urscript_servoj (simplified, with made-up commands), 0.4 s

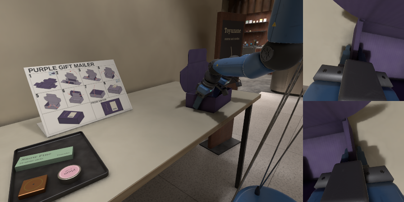R joints -2 -8 91 1 -61 -3, 464 -197 22, 39 3 -92, 8 -100 0, 24. L joints -33 -2 85 -15 -65 41, 450 38 22, 39 2 -92, 6 -100 0, 24. Torso joints 780. Base. Camera -6 816 335, 68 -66 -31, -70 -71 -3
right: servoj([-0.0367, -0.1350, 1.5915, 0.0200, -1.0579, -0.0469])
right: rq_move(189)
left: servoj([-0.5714, -0.0311, 1.4850, -0.2570, -1.1327, 0.7072])
left: rq_move(191)
set_torso([0.780])
set_base([0.000, 0.000, 0.0000])

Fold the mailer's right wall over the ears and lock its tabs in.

right: servoj([-0.0451, -0.1462, 1.6110, 0.0065, -1.0490, -0.0270])
left: servoj([-0.5756, -0.0400, 1.4984, -0.2708, -1.1339, 0.7229])
left: rq_move(183)
set_base([0.000, 0.000, -0.0007])
